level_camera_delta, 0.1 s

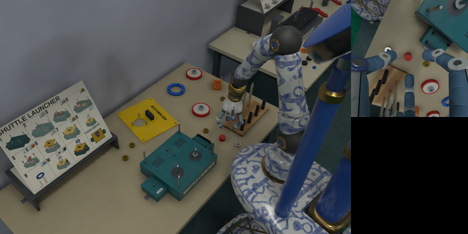R 235 1088 1067, -9 100 -4, -80 -5 60, 49, tips 0 -33 146, 29 16 147, -28 16 146. Base. Camera 2022, 0 70 71, 100 0 0

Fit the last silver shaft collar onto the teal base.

R532536519501504496501t500500499i500500500m499501499 B500500500
